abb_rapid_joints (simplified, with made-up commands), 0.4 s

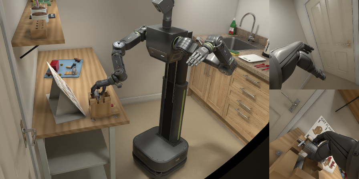R joints 79 -5 -102 56 23 -80 99, 678 26 151, 37 -21 -90, 84 -33 43, 30, tips 12 17 105, 20 59 105, 5 60 105, -8 36 47, -19 35 43. L joints 133 114 -89 118 84 -66 37, 390 502 450, 57 -25 -79, -79 -45 -42, 81, tips 13 10 103, 18 -89 104, 3 -90 105, -11 -90 102, -24 -88 86. Torso joints 809. Base. Camera 1374 1240 924, -57 -68 -47, -78 63 2
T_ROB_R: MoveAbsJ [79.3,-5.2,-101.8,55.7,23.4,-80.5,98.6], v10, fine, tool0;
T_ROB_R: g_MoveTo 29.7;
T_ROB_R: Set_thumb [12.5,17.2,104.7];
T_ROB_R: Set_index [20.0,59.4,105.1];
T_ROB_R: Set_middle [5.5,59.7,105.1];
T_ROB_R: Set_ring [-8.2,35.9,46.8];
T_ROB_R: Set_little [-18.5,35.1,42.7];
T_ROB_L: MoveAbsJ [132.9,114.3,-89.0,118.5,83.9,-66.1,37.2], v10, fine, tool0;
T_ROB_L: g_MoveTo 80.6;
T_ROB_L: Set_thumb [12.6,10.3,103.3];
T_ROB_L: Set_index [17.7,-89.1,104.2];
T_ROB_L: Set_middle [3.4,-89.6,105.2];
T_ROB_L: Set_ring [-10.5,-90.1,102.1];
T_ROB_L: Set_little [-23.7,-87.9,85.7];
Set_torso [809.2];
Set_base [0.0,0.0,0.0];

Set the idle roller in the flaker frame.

T_ROB_R: MoveAbsJ [74.2,-5.4,-98.7,53.1,17.4,-78.4,99.4], v60, fine, tool0;
T_ROB_R: g_MoveTo 15.1;
T_ROB_R: Set_thumb [14.5,41.2,97.7];
T_ROB_R: Set_index [19.0,49.4,103.1];
T_ROB_R: Set_middle [5.5,49.7,101.1];
T_ROB_R: Set_ring [-8.3,36.1,46.8];
T_ROB_R: Set_little [-18.2,35.1,42.6];
T_ROB_L: MoveAbsJ [132.9,114.5,-89.0,118.6,83.9,-66.1,37.1], v10, fine, tool0;
Set_torso [810.0];
Set_base [0.0,-0.2,0.0];
